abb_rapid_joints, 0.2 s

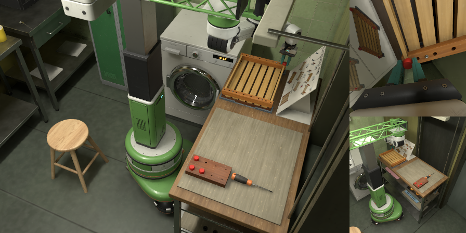R joints -84 71 99 29 -88 -69 -29, 606 575 940, 0 0 -100, -99 12 0, 26. Torso joints 606. Base. Camera 673 -1287 2311, -28 62 -73, 91 40 -1
MoveAbsJ [-84.1,71.1,98.9,28.6,-88.4,-69.1,-29.4], vmax, fine, tool0;
g_MoveTo 25.9;
Set_torso [606.4];
Set_base [0.0,0.0,0.0];

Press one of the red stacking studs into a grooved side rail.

MoveAbsJ [-84.7,71.1,98.9,29.7,-88.0,-69.1,-29.9], vmax, fine, tool0;
g_MoveTo 0.0;
Set_base [0.1,-0.1,0.0];
